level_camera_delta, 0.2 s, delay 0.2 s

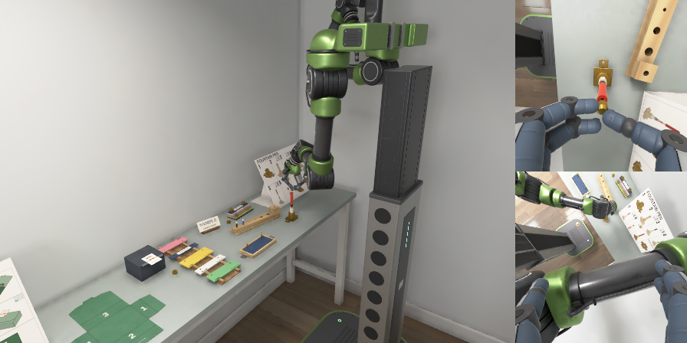R 399 94 1716, -12 99 0, -39 -5 92, 126, tips 0 -75 146, 12 74 147, -12 74 147. L 159 734 1712, 1 100 -2, -76 2 65, 2, tips 0 10 129, 12 -11 132, -12 -6 129. Base. Camera 1723, -1 35 94, 100 3 0

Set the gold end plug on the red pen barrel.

R500500500 L500506499509500498498t500499499i500504498m500499500 B500500500
